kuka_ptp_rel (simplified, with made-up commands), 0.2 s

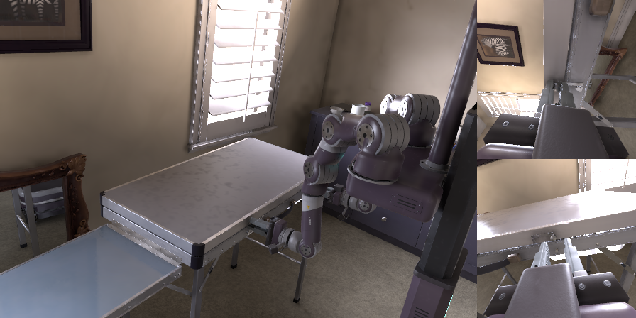R joints 51 103 39 52 -51 -95 -10, 410 -346 809, 100 -1 -7, -1 -100 -1, 30. L joints -31 105 41 47 34 -99 -90, 451 101 807, 100 5 -3, -3 11 -99, 14. Torso joints 853. Base. Camera -201 1243 1580, 51 -78 -37, -81 -58 11

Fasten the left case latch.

R: PTP_REL {A1 -0.51, A2 0.36, A3 -0.22, A4 -0.32, A5 0.48, A6 -0.17, A7 0.24}
L: PTP_REL {A1 -0.01, A2 0.68, A3 -0.41, A4 -0.52, A5 -0.01, A6 0.21, A7 -0.14}
L: GRIP(0.0)
